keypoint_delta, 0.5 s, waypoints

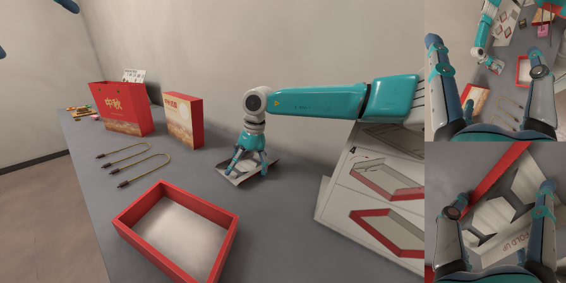R 121 303 382, -1 100 0, 58 1 -82, 109, tips 0 -63 125, 89 0 115, 0 59 124, -92 0 112. L -211 -85 226, 83 55 9, 17 -10 -98, 126, tips 0 73 123, 95 0 110, 0 -73 123, -96 0 109. Base. Head -8 29. Camera 318, 0 49 87, 100 0 0

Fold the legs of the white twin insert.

R500502502495501507505499493t500495499i498500501m500505500r500500500 L500500499501499501500499501t500500500i502500498r499500500 B501500500
